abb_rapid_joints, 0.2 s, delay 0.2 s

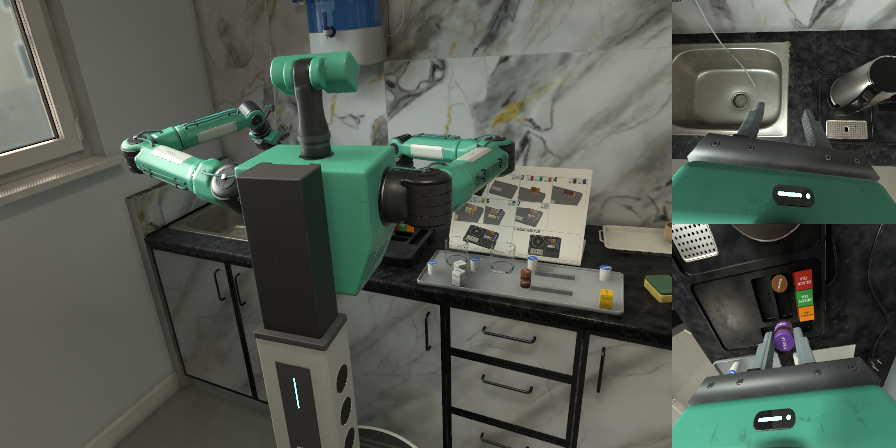R joints 88 17 -92 81 88 -87 -20, 642 -20 154, 0 -1 -100, 100 -10 0, 29. L joints 135 78 -122 116 81 -68 24, 581 433 345, 59 -1 -81, -22 -96 -15, 56. Torso joints 662. Base. Camera -943 -517 804, 83 40 -39, 40 -91 -10
T_ROB_R: MoveAbsJ [87.6,16.6,-92.0,80.7,87.9,-87.1,-20.3], vmax, fine, tool0;
T_ROB_R: g_MoveTo 28.9;
T_ROB_L: MoveAbsJ [134.7,77.7,-121.6,116.4,81.2,-68.2,24.3], vmax, fine, tool0;
T_ROB_L: g_MoveTo 56.4;
Set_torso [661.7];
Set_base [0.0,0.0,0.0];

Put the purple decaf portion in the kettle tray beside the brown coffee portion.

T_ROB_R: MoveAbsJ [83.2,12.0,-94.2,75.3,84.6,-82.7,-20.7], vmax, fine, tool0;
T_ROB_R: g_MoveTo 26.7;
T_ROB_L: MoveAbsJ [134.6,77.8,-121.7,116.6,81.1,-68.1,24.4], vmax, fine, tool0;
Set_torso [662.8];
Set_base [0.0,-0.1,0.0];
